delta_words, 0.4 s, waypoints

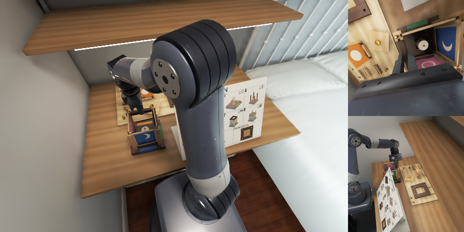R -147 505 412, 11 99 3, 25 0 -97, 13. Base. Camera 655, 0 80 60, 100 0 0

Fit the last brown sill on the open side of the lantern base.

R down 40 near 3 tipaway 0 close 13 B500500500
